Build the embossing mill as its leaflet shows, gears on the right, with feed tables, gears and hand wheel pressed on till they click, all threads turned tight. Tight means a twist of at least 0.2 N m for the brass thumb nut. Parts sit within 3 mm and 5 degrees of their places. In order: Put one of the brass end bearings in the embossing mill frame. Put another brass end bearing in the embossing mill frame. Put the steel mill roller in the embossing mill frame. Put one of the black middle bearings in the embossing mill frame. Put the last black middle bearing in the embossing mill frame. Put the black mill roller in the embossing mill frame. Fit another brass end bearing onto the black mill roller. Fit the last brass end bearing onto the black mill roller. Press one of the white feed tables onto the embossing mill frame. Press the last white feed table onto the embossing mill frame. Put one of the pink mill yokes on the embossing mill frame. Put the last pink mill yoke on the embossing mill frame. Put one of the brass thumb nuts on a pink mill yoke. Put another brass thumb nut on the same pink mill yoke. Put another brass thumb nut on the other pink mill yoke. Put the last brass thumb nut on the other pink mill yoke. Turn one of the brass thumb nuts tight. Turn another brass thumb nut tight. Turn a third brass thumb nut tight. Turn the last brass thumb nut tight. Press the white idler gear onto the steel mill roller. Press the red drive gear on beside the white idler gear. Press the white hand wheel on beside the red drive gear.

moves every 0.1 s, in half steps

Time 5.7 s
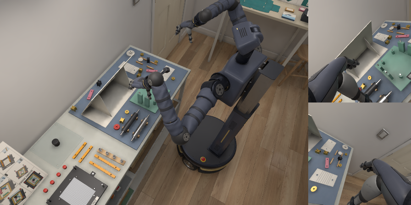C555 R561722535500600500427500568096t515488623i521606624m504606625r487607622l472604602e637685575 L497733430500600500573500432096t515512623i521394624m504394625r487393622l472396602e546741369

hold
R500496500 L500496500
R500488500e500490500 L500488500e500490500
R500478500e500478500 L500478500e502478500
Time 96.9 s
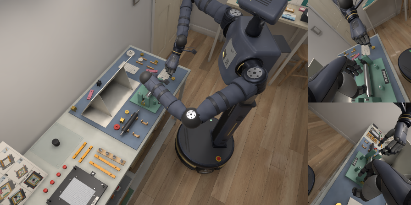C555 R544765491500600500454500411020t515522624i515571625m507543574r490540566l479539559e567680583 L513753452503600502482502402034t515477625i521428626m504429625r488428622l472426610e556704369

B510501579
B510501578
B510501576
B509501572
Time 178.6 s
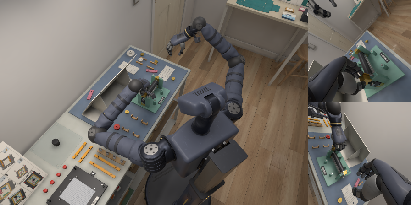C555 R545720493500600500400500497034t515523624i521572626m504571625r488572622l472574609e631714472 L499761450487598512451504413015t515467625i522436626m504438625r489432623l472428611e442748373

L502498497510500506500
L503498495516500509500
L503500495520500514500
L503502495518498513500
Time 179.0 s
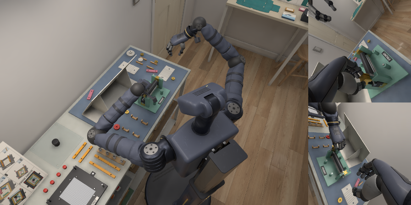C555 R545720493500600500400500497034t515523624i521572626m504571625r488572622l472574609e631714472 L499761450480595522450510414015t515467625i522436626m504438625r489431623l472428611e441750371

L502504497513498510500
L499510497508500507500
L499516497
L501524498499500502500e498506492
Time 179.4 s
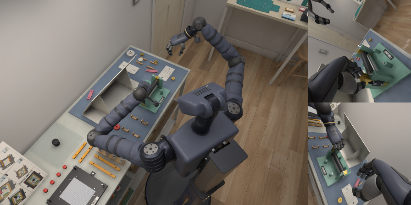C555 R545720493500600500400500497034t515523624i521572626m504571625r488572622l472574609e631714472 L499763450475593529450513414015t515467625i522436626m504438625r489431623l472428611e441752369

L500528500496500502500
L500524500498500499500
L501516498502500497500
L500510496503500499500r500495501l500495500
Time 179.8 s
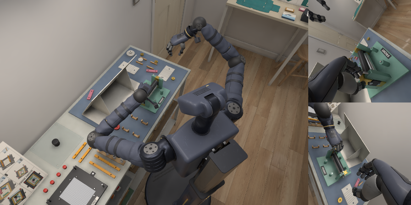C555 R545720493500600500400500497034t515523624i521572626m504571625r488572622l472574609e631714472 L499767450475593529451513414015t515467625i521436626m504438625r489431623l472428611e441753367

Li500506499
L500508500i500507498l501495500
Lr500496500l501496500
L500506500
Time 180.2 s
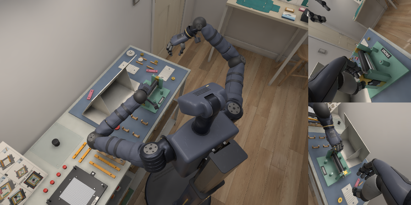C555 R545720493500600500400500497034t515523624i521572626m504571625r488572622l472574609e631714472 L499767450475592530451514414015t515467625i522436626m504438625r489426624l473421611e441753367

L500496500496500500500i499507498r500497500l501496499
L500488500495500502500
L500490500494500503500r500496500
L501496498494500503500
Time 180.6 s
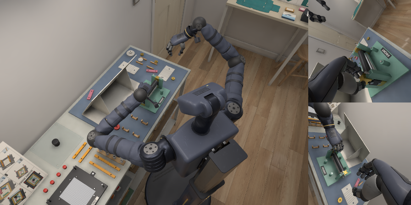C555 R545720493500600500400500497034t515523624i521572626m504571625r488572622l472574609e631714472 L498766450474593526451511414015t515467625i521436626m504438625r489423624l474417610e441752369

L501506498r500497500
L501512498500500500500r500497499l500501500
L499512497504500498500i500506499r499497499
L499506497507500495500r499496500
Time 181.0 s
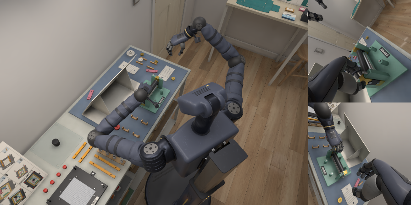C555 R545720493500600500400500497034t515523624i521572626m504571625r488572622l472574609e631714472 L499768450474593526451510414015t516467625i521435626m504438625r488418623l474418610e441753368

hold
L501500498503500499500r500496500l501501500
hold
Lr500497499
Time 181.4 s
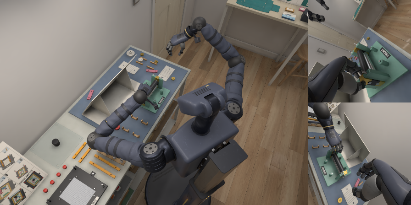C555 R545720493500600500400500497034t515523624i521572626m504571625r488572622l472574609e631714472 L499768449475592529451513414015t516466624i522435627m504438625r488414623l474419610e441754367

Lr500497499
Rt500496501i500505501m500496498r500499499 Lm500501500r500497499
Rt499486502i498516502m501483487r500487493l501494499 Lr500496499
Rt500474501i496526500m502474469r502471475l505477490
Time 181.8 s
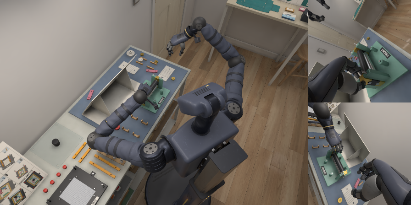C555 R545720493500600500400500497042t515514626i520583628m504559617r487563617l473570608e631714472 L499768449475592529451513414015t516466624i522435627m504438625r488409622l475419610e441754367

Rt500471498i495527497m502478460r503470456l507467472
Rt500479497m501491469r503484459l505473459
Rm501499481r501497472l502490463
Rt500496499m500500491l501498482
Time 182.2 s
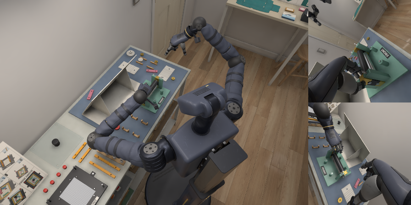C555 R545720493500600500400500497071t515489623i516605624m506544577r490540570l479539564e631714472 L499768449475592529451513414015t516466624i522435627m504438625r488408622l475419610e441754367

Rl501499494
R500502500t500503501i499492501r500500498l500500497 L500500500t501494499i500505499r500498500
R499516506501504498500t500508502i499492502 Lt500498500i500502500m500501500r500499500
R497534517501510498500t500505501i500492502m500500499r500500498l500501498 Lt500501500i500499500m500499500l500499500
